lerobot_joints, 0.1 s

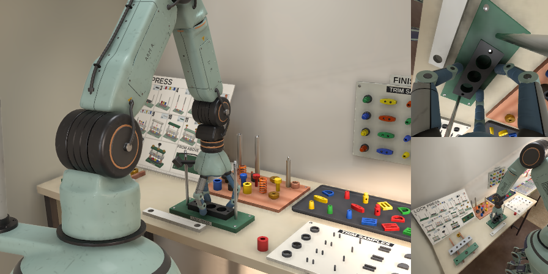R joints 11 29 125 3 20 3, 367 -79 31, -1 0 -100, 96 -30 -1, 65, tips 0 -43 146, 33 20 146, -34 21 146. Torso joints 288. Base. Camera -826 -505 610, 89 33 -30, 34 -94 -3
{"j1.pos": 11.3, "j2.pos": 28.9, "j3.pos": 124.9, "j4.pos": 3.5, "j5.pos": 20.1, "j6.pos": 2.6, "grip.pos": 46, "thumb_x.pos": 0.0, "thumb_y.pos": -42.7, "thumb_z.pos": 146.4, "index_x.pos": 33.3, "index_y.pos": 20.4, "index_z.pos": 145.8, "middle_x.pos": -34.0, "middle_y.pos": 20.6, "middle_z.pos": 146.1, "t1.pos": 287.9, "forward.pos": 0.0, "left.pos": 0.0, "turn_left.pos": 0.0}

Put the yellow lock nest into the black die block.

{"j1.pos": 11.3, "j2.pos": 28.7, "j3.pos": 125.2, "j4.pos": 3.5, "j5.pos": 20.1, "j6.pos": 2.7, "grip.pos": 46, "thumb_x.pos": 0.0, "thumb_y.pos": -40.9, "thumb_z.pos": 146.2, "index_x.pos": 34.1, "index_y.pos": 21.4, "index_z.pos": 145.8, "middle_x.pos": -34.8, "middle_y.pos": 21.5, "middle_z.pos": 146.1, "t1.pos": 287.9, "forward.pos": 0.0, "left.pos": 0.0, "turn_left.pos": 0.0}
